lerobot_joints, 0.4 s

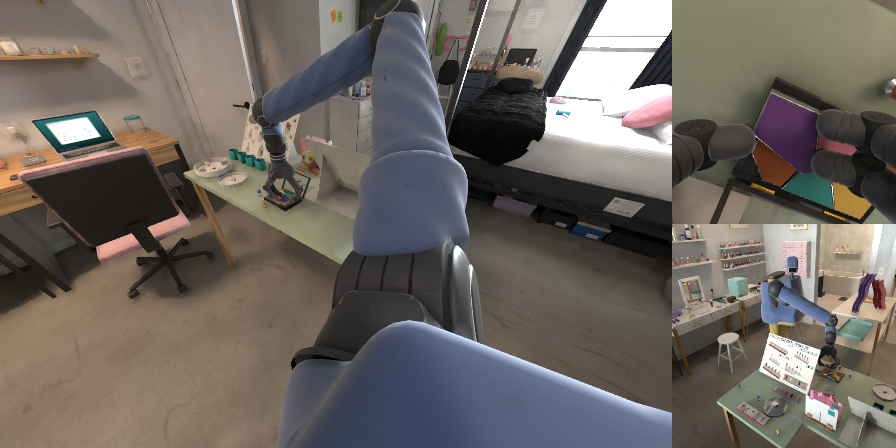R joints -26 120 1 97 -59 22 104, 623 -745 842, -1 0 -100, 99 12 -1, 39, tips 0 -31 159, 15 30 160, -15 30 160. Torso joints 549. Base. Head -66 39. Camera 89 -87 1375, 32 -70 -64, -91 -41 0
{"j1.pos": -26.2, "j2.pos": 119.8, "j3.pos": 1.1, "j4.pos": 97.1, "j5.pos": -59.1, "j6.pos": 22.4, "j7.pos": 103.9, "grip.pos": 26, "thumb_x.pos": 0.0, "thumb_y.pos": -30.9, "thumb_z.pos": 159.2, "index_x.pos": 15.2, "index_y.pos": 30.4, "index_z.pos": 160.0, "middle_x.pos": -15.2, "middle_y.pos": 30.5, "middle_z.pos": 159.7, "t1.pos": 548.6, "forward.pos": 0.0, "left.pos": 0.0, "turn_left.pos": 0.0, "pan.pos": -65.9, "tilt.pos": 39.0}

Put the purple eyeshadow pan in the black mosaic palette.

{"j1.pos": -26.9, "j2.pos": 119.5, "j3.pos": 1.4, "j4.pos": 97.2, "j5.pos": -58.5, "j6.pos": 21.7, "j7.pos": 104.0, "grip.pos": 16, "thumb_x.pos": 0.0, "thumb_y.pos": -25.8, "thumb_z.pos": 156.8, "index_x.pos": 15.2, "index_y.pos": 24.7, "index_z.pos": 157.6, "middle_x.pos": -15.2, "middle_y.pos": 26.1, "middle_z.pos": 158.3, "t1.pos": 548.6, "forward.pos": 0.1, "left.pos": 0.1, "turn_left.pos": 0.0, "pan.pos": -65.8, "tilt.pos": 39.0}
